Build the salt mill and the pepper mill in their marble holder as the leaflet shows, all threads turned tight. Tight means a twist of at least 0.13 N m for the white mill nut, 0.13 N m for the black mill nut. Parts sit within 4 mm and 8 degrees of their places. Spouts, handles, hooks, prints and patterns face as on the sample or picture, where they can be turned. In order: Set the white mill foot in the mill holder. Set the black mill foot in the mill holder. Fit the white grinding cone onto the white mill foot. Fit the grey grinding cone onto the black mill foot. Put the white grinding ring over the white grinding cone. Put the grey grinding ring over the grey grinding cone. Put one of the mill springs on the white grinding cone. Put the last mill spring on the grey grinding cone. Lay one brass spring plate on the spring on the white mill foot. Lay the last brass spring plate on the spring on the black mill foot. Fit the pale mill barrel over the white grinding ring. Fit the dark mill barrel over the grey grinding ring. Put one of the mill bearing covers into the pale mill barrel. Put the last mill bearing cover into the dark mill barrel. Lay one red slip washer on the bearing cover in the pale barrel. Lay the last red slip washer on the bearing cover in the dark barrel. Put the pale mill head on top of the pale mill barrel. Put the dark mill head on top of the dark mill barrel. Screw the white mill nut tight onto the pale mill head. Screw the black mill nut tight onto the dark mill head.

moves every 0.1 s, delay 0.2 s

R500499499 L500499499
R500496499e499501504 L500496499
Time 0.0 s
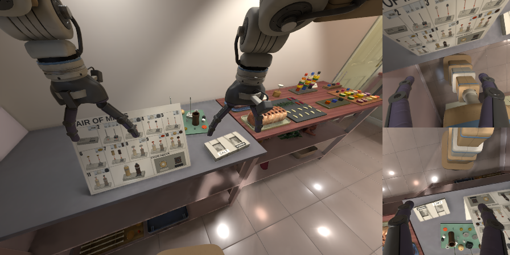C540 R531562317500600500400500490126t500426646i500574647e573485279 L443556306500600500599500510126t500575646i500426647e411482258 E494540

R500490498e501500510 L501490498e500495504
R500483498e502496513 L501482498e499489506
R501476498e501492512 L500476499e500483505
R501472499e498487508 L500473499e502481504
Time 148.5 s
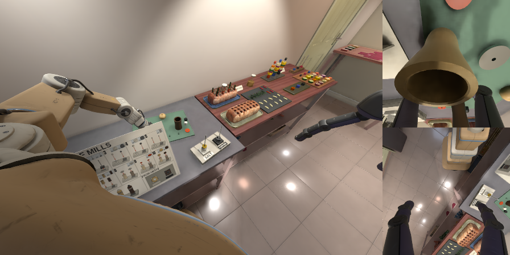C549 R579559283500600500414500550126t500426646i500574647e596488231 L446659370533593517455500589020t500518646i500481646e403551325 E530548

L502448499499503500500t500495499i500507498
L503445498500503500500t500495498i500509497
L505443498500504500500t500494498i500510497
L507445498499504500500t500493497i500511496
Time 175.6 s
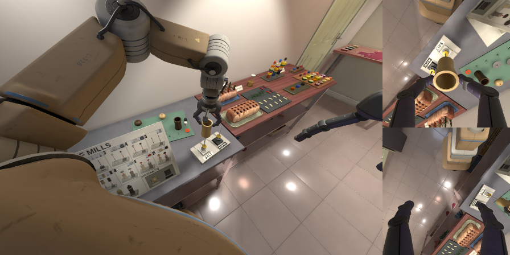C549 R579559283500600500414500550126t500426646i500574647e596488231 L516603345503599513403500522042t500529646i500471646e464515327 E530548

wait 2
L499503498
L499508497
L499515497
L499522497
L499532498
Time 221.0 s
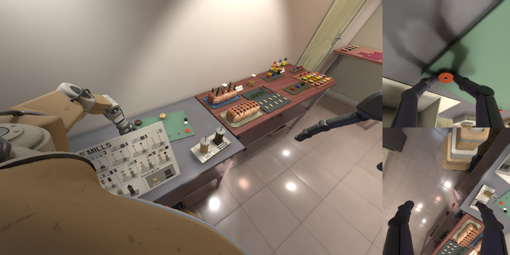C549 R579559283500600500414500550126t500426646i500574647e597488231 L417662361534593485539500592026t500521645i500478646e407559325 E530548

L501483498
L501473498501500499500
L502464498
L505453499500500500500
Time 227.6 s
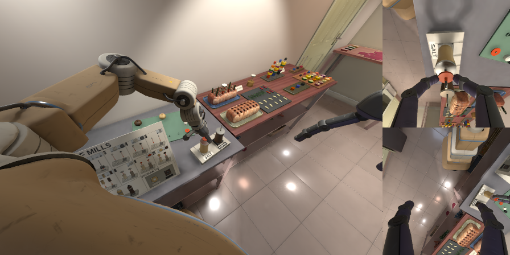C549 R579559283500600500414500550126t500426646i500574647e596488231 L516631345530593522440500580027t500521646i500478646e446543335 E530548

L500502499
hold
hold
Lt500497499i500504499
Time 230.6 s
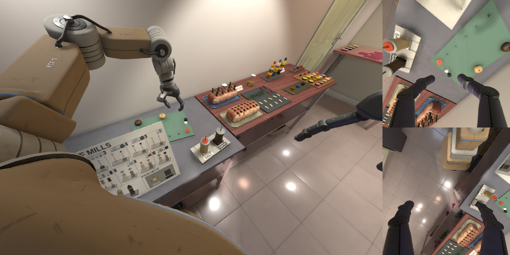C549 R579559283500600500414500550126t500426646i500574647e596488231 L474604377506599514407500536045t500531646i500470647e430521333 E530548

L495500502
hold
hold
hold
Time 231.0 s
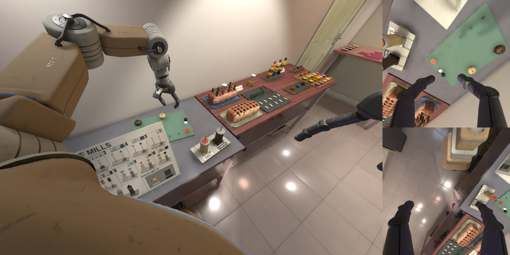C549 R579559283500600500414500550126t500426646i500574647e596488231 L470604380505599513406500533045t500531646i500470647e431521333 E530548

hold
hold
L501499497
hold
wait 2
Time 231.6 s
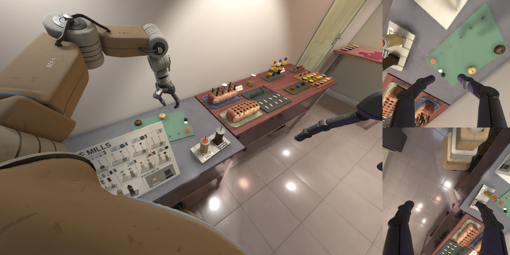C549 R579559283500600500414500550126t500426646i500574647e596488231 L470604380504599513406500533045t500531646i500470647e431521333 E530548

B503498497
B510494490
B517489483
B522486479
B521487480
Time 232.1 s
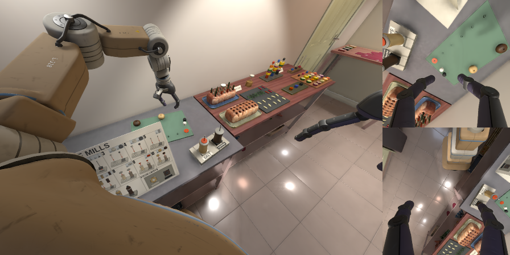C549 R580558283500600500414500550126t500426646i500574647e599488231 L471604380505599513406500533045t500531646i500470647e435522335 E530548

B513491486
L495497496
hold
hold
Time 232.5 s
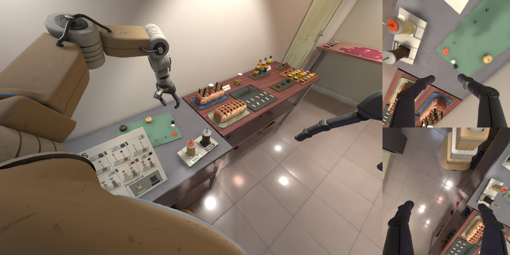C549 R578559282499600500414500550126t500426646i500574647e594487229 L470605379504599512406499533045t500531646i500470647e428521332 E530548

hold
hold
hold
hold
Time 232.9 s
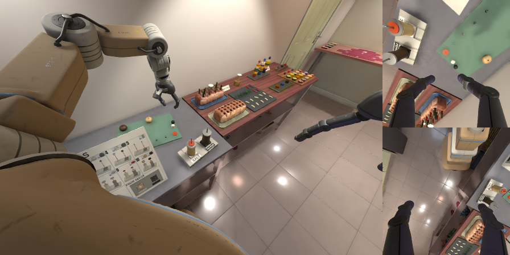C549 R579558283500600500414500550126t500426646i500574647e597488231 L471604380505599513406500533045t500531646i500470647e432522334 E530548

hold
hold
hold
L501505498
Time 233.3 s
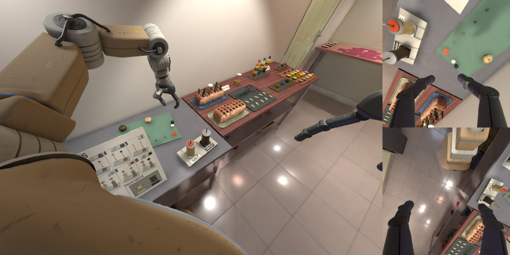C549 R579559283500600500414500550126t500426646i500574647e596488231 L470604380504599513406500533045t500531646i500470647e430521333 E530548

L501512498
L500520498
L499527498
L499536498
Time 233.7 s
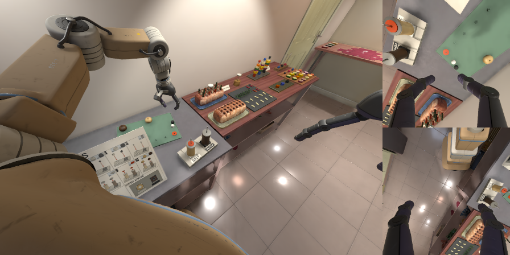C549 R579559283500600500414500550126t500426646i500574647e596488231 L471608380504599513406500533045t500531646i500470647e431525334 E530548

L500543498
L500546498
L500546498
L500547497501499499500
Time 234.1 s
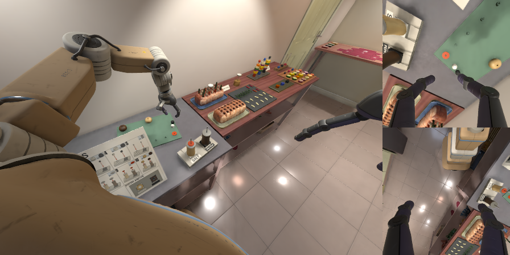C549 R579559283500600500414500550126t500426646i500574647e596488231 L470625380504599512406500533045t500531646i500470647e433535335 E530548

L500544497
L500539497
L500529498
L500519498
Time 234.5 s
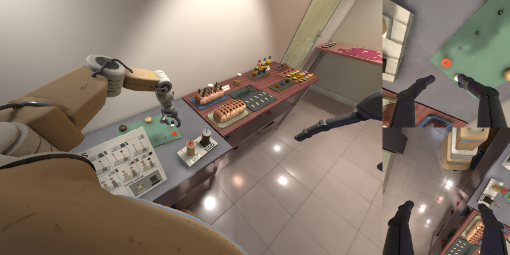C549 R579559283500600500414500550126t500426646i500574647e596488231 L470644379505599512405500533045t500531646i500470647e436545335 E530548

L500511498
L500504498
hold
hold
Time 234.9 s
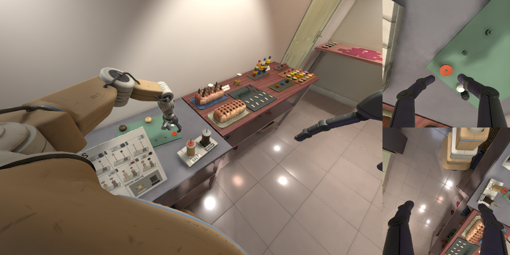C549 R579559283500600500414500550126t500426646i500574647e596488231 L470654379505599513406500533045t500531646i500470647e439552334 E530548

hold
hold
hold
L500497499
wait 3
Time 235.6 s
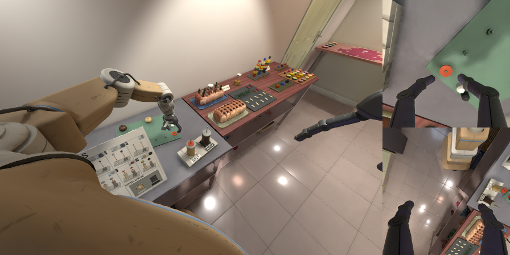C549 R579559283500600500414500550126t500426646i500574647e596488231 L470654380505599513405500533045t500531646i500470647e440552334 E530548

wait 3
L500501497
L500505497
L501510497
L501512498
L501510498
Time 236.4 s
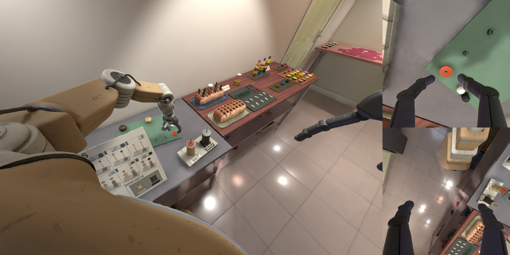C549 R579559283500600500414500550126t500426646i500574647e596488231 L470656379505599513405500533045t500531646i500470647e440553334 E530548

L500505498t500494500i500505500
L500502498
L500501498t500494500i500505500
L500500498t500494500i500505500
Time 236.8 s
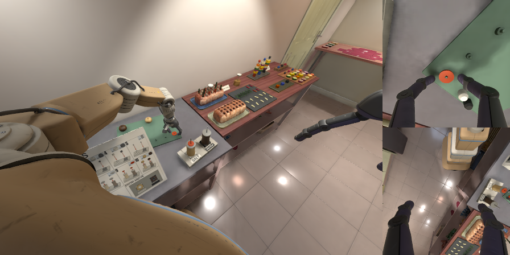C549 R579559283500600500414500550126t500426646i500574647e596488231 L470661379505599513405500533040t500528646i500472647e443558332 E530548

L500499498t500494500i500505500
Lt500494500i500505500
L500499498t500499500i500505500
Lt500496499i500505499
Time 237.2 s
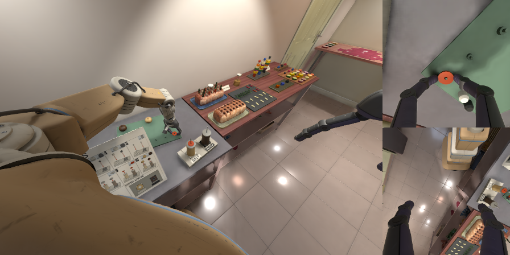C549 R579559283500600500414500550126t500426646i500574647e596488231 L470661380505599513405500533029t500522646i500477647e443558332 E530548

Lt500493497i500509497
Lt500490496i500513495
hold
L500497497t500490497i500513496
L500491497
